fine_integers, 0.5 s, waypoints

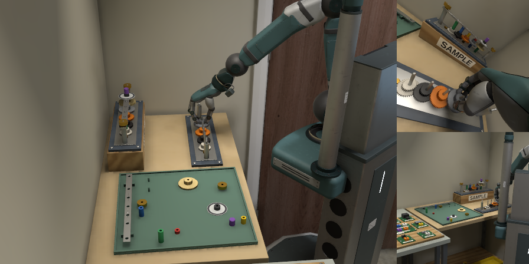R 396 261 864, 0 0 -100, 81 59 0, 15, tips 15 31 124, 24 61 125, 6 62 125. Base. Camera -689 1231 1641, 65 -57 -49, -66 -75 0
39553,26134,86443,14277,27983,-30,1532,1535,3133,12432,2435,6127,12520,626,6202,12542,0,0,0

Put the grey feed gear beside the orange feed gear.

39551,26139,86072,14291,27950,-44,3121,1517,2135,12471,2445,7057,12533,631,7163,12578,-1,0,0
